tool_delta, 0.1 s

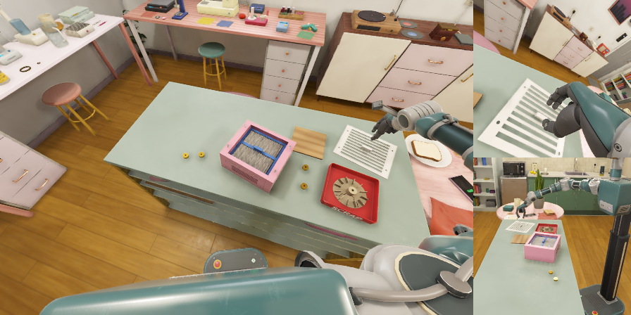R 574 550 455, 0 100 1, 60 -1 80, 29, tips 15 25 125, 24 68 126, 6 69 125, -10 40 66, -22 39 59. Base. Head -5 58. Camera 667, 0 85 53, 100 0 0

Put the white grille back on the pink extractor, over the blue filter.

R487512519500500500501t500500500i500500500m500500500r500500499l500500500 E501499
